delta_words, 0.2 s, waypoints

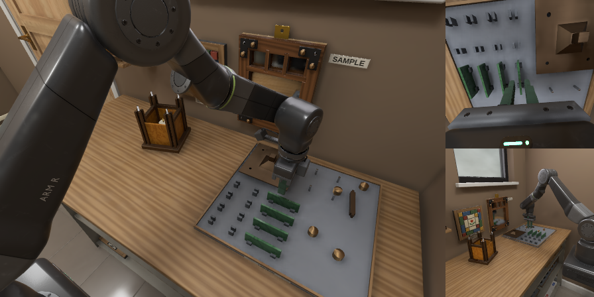R 156 503 410, 0 100 0, 52 0 85, 20. Base. Camera 596, -2 66 75, 100 3 0

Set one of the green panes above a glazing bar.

R right 7 down 15 near 6 tipaway 0 B500500500
